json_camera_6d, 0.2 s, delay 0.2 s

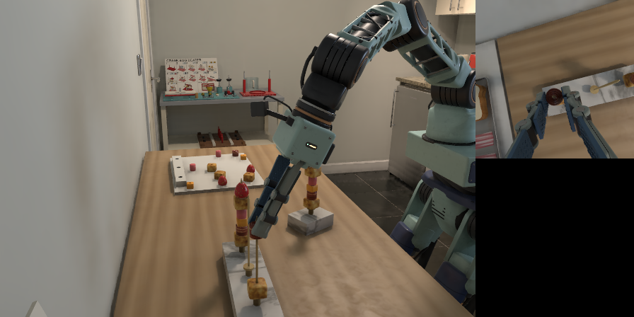R 39 102 674, -41 88 23, -14 -30 94, 25. Base. Camera 504, -1 -95 -31
{"arm": {"position": [0.039, 0.102, 0.674], "rotation": [-0.902, -0.354, -0.245, -0.137, -0.304, 0.943], "gripper": 0.025}, "base": [0.000, 0.000, 0.000]}

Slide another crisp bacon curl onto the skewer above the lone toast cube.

{"arm": {"position": [0.041, 0.177, 0.698], "rotation": [-0.903, -0.353, -0.245, -0.137, -0.304, 0.943], "gripper": 0.024}, "base": [0.000, 0.000, 0.000]}
